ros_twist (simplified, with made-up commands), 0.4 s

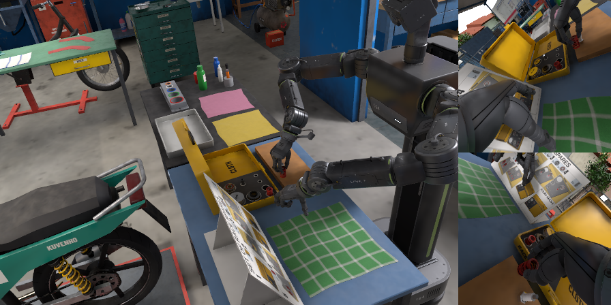R 494 -103 85, 0 0 -100, 93 38 0, 17, tips 13 23 105, 20 52 105, 5 54 105, -8 34 48, -18 33 43. L 576 143 126, 2 -1 -100, -57 82 -2, 81, tips 13 9 104, 20 -88 105, 6 -88 105, -8 -34 56, -18 -33 51. Base. Camera 968 960 993, -20 -80 -57, -94 32 -12

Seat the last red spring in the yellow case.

right_twist: {linear: {x: 0.143, y: 0.017, z: -0.027}, angular: {x: 0.00, y: 0.00, z: 0.00}}
right_gripper: {position: 0.002}
right_thumb: {thumb_x: 0.000, thumb_y: 0.000, thumb_z: 0.000}
right_index: {index_x: 0.000, index_y: 0.000, index_z: 0.000}
right_middle: {middle_x: 0.000, middle_y: 0.000, middle_z: 0.000}
right_ring: {ring_x: -0.002, ring_y: 0.002, ring_z: -0.002}
right_little: {little_x: -0.001, little_y: 0.002, little_z: 0.001}
left_twist: {linear: {x: 0.001, y: 0.000, z: -0.001}, angular: {x: 0.00, y: 0.00, z: 0.00}}
left_gripper: {position: 0.081}
left_thumb: {thumb_x: 0.000, thumb_y: 0.000, thumb_z: 0.000}
left_index: {index_x: 0.000, index_y: 0.000, index_z: 0.000}
left_middle: {middle_x: 0.000, middle_y: 0.000, middle_z: 0.000}
left_ring: {ring_x: 0.000, ring_y: 0.000, ring_z: 0.000}
left_little: {little_x: 0.000, little_y: 0.000, little_z: 0.000}
cmd_vel: {linear: {x: 0.000, y: 0.000}, angular: {z: 0.000}}
